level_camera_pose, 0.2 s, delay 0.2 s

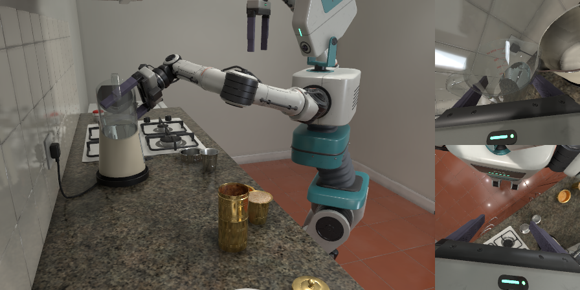R 154 62 1349, 0 100 0, -46 0 -89, 128. L -306 239 968, -66 50 -56, 3 76 65, 115. Camera 492, 0 32 95, 100 0 0
R538515587500600500454500411128 L423560492434550444503576565115

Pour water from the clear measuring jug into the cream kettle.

R539515587 L424560492434550444503576565105
